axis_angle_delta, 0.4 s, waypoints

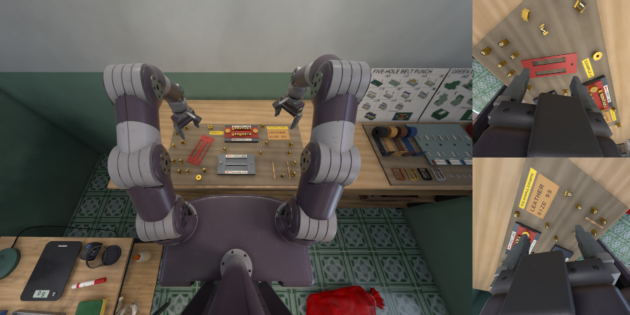R 527 -237 203, 0 0 -100, -78 -63 0, 93. L 495 234 159, 1 0 -100, 75 -66 0, 83. Base. Head 0 62. Camera 7 0 793, 47 0 -88, 0 -100 0

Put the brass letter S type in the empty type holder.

right position: -2.5 -9.0 -13.2; rotation: 0.00 -0.01 -1.00 23.8; gripper: 3.4
left position: 11.5 7.1 -9.1; rotation: 0.12 -0.13 -0.98 21.1; gripper: 3.4
base: 0.0 0.0 0.0
head: 0.0 -0.1
